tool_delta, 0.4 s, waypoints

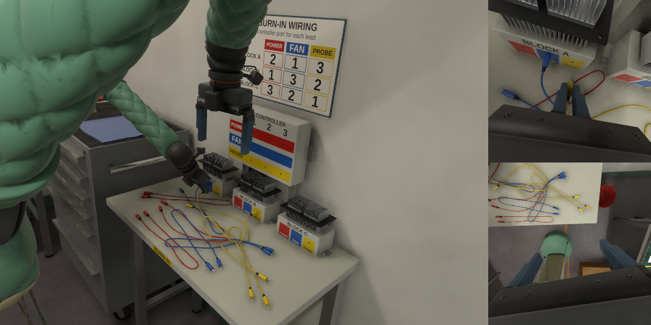R -30 256 717, 0 100 0, 81 0 -59, 110. L -109 625 1196, 40 82 41, 71 0 -70, 11. Base. Camera 1476, 2 39 92, 100 -6 0

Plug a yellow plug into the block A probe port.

R500501500 L503500509497500505490 B500500500
